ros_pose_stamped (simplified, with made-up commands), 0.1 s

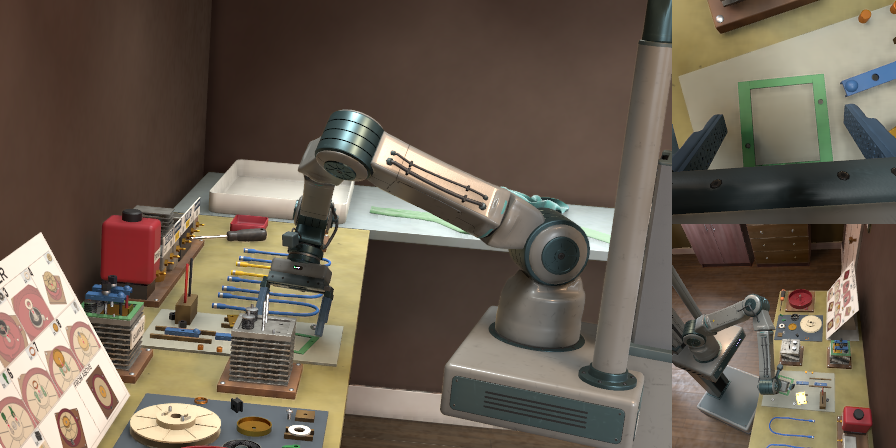R 522 -2 860, -3 50 -86, 100 5 -1, 110. Base. Camera -163 1778 1533, 31 -92 -24, -94 -34 8
pose: {position: {x: 0.5215, y: -0.0020, z: 0.8601}, orientation: {x: -0.667, y: -0.698, z: -0.177, w: 0.191}}
gripper: {position: 0.1100}
base: {forward: 0.0000, left: 0.0000, turn_left: 0.000}

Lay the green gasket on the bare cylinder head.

pose: {position: {x: 0.5210, y: -0.0031, z: 0.8596}, orientation: {x: -0.667, y: -0.699, z: -0.175, w: 0.191}}
base: {forward: -0.0002, left: 0.0000, turn_left: 0.000}
